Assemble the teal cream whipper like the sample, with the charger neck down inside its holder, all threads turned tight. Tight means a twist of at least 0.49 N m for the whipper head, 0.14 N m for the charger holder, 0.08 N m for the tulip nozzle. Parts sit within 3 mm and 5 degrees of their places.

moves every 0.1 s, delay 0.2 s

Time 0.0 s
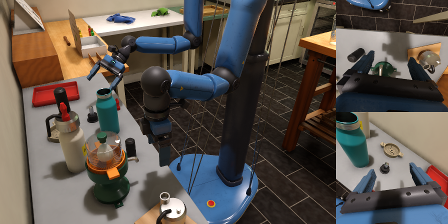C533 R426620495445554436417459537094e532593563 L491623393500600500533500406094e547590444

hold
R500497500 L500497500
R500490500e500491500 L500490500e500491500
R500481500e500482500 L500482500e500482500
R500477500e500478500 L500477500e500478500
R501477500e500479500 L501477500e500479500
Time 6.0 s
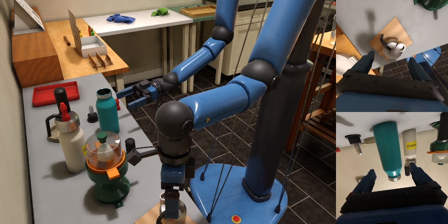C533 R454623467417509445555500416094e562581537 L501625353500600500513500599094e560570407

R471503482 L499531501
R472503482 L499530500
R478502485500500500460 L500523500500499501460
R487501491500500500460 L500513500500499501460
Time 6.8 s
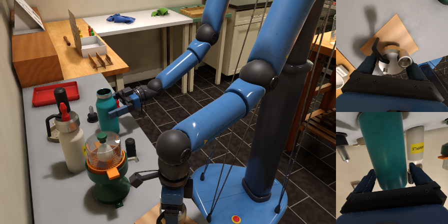C533 R438625457416509446554501416086e544577525 L500642354500600500513500599071e560570406

R501500501500500500490 L499499500500500500490
R501500500500500500490 L500499500500500500490
R500500500501500500490 L500499500
hold
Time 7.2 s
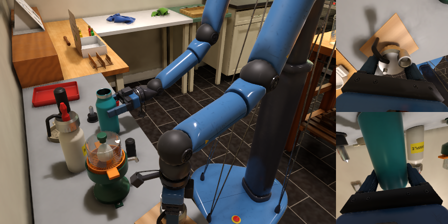C533 R438625457416509446554500416075e544577525 L501642354500600500513500599069e560570406

hold
hold
R500500500500500500500
hold
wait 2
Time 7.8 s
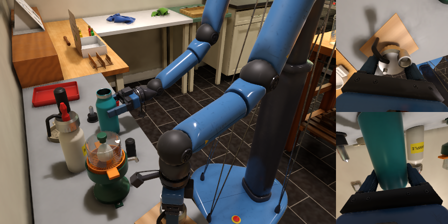C533 R438625457416509446554500416075e544577525 L501642354500600500513500599069e560570406

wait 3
L499495501
L499490501
L500484500
L500478500
L498470503499501501500
L495464508497502503500
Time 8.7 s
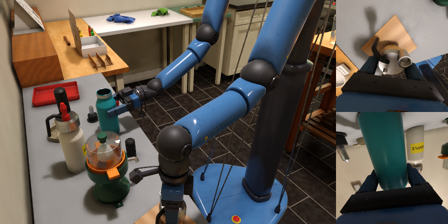C533 R438625457416509446554500416075e544577525 L500637354499600500513500599069e560570407

L490460515495504506500
L484456521493506509500
L478455528490508513500
L475455534489510516500
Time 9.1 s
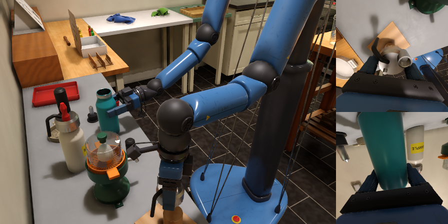C533 R438625456416509446554500416075e544577525 L498623357494600496516505599069e563572411

L472457538489511518500
L470460541489512519500
L469464544491512518500
L468468547493513515500
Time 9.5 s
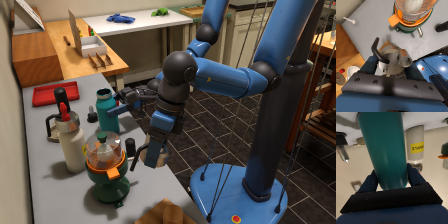C533 R438625457416509446554500416075e544577525 L487604372470594483526526593069e569577421

L467473549495513511500
L468478552497513507500
L469483553500514501500
R501500501 L469488554501514496500
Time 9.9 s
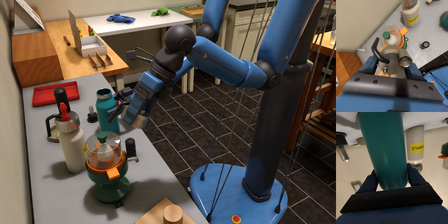C533 R438625457416509446554500416075e544577525 L474590393446582480535543583069e572578428

L470494555502513490500
L472499556502513485500
R500500500 L473503555502512481500
L474508554502511479500
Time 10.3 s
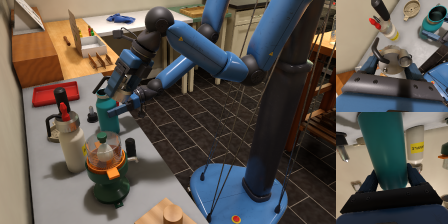C533 R438625457416509446554500416075e544577525 L461585417448585492554540574069e560575431

L477513551501510479500
L479517546500509481500
L482519540500508484500
L484519535500507486500
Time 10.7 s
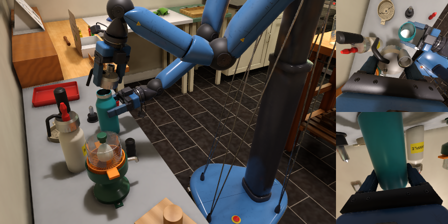C533 R438625457416509446554500416075e544577525 L449589441476597500575519564069e538562437

L487517527500505490500
L492512518500503494500
L496507508
L498502502500501500500
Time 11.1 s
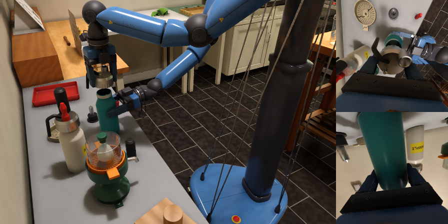C533 R438625457416509446554500416075e544577525 L442597457498600500583502555069e523547445

hold
hold
hold
hold
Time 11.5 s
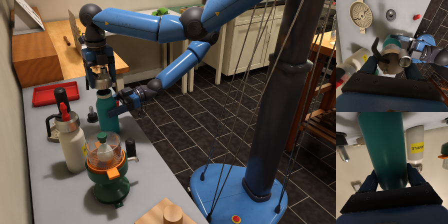C533 R438625457416509446554500416075e544577525 L441599459500600500584500554069e520544446

hold
L500500500
hold
hold
hold
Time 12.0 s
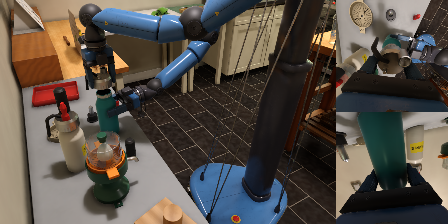C533 R438625457416509446554500416075e544577525 L441600459500600500584500554069e520544446

L501502500
L501506500
L501510499
L501512499
L501511499500499500500
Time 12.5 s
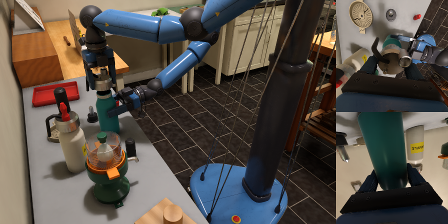C533 R438625457416509446554500416075e544577525 L441601459500600500584500554069e520545446

L501509500
L500507500
L500506500
L500504500
